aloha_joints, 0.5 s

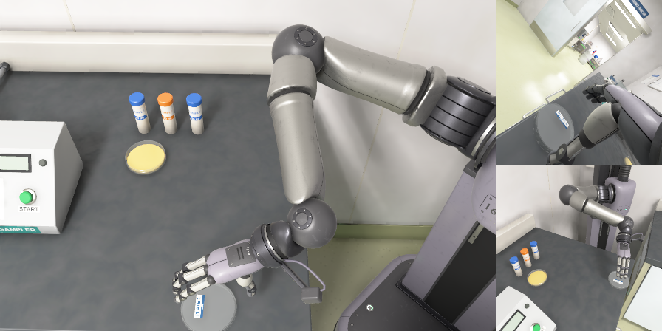R joints 122 61 51 120 40 76 -78, 538 -248 59, 29 -15 -95, 80 -50 32, 81, tips 13 -20 98, 18 99 99, 3 99 100, -11 100 96. Torso joints 682. Camera 703 14 747, -43 -47 -77, -73 68 -1
[2.132, 1.057, 0.887, 2.102, 0.698, 1.325, -1.360, 1.00, 0.013, -0.020, 0.098, 0.018, 0.099, 0.099, 0.003, 0.099, 0.100, -0.011, 0.100, 0.096, 0.682]

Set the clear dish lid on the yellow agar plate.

[2.077, 1.025, 0.913, 1.861, 1.061, 1.127, -1.587, 1.00, 0.013, -0.020, 0.098, 0.018, 0.099, 0.099, 0.003, 0.099, 0.100, -0.011, 0.099, 0.097, 0.682]
